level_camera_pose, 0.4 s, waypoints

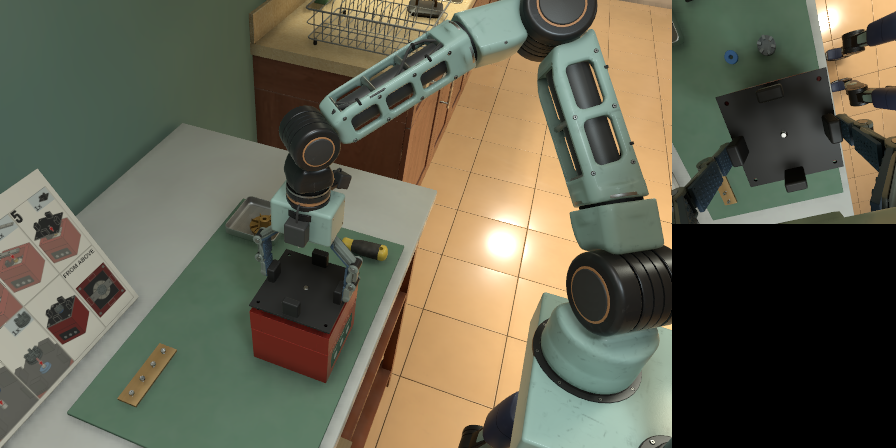R -17 686 618, 0 100 0, 93 0 -36, 131. Base. Camera 855, 3 67 74, 100 -5 0
R496672404500600500593500464131 B500500500

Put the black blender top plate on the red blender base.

R496674404500600500593500464122
